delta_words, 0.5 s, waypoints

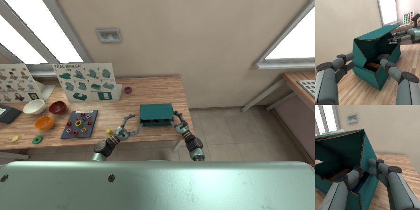R 102 641 337, -48 0 88, 88 0 48, 1, tips 0 -9 146, 12 10 148, -12 9 146. L -131 618 276, 68 5 73, 67 36 -65, 59, tips 0 39 146, 12 -38 147, -12 -38 147. Base. Head 0 57. Camera 738, 0 84 54, 100 0 0

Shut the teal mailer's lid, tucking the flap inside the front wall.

R down 1 tipaway 0 close 1t500506498i500496499m500497499 L left 13 up 43 away 5 tipaway 13 cw 23 tipleft 31 open 1t500501500i500499500m500499500
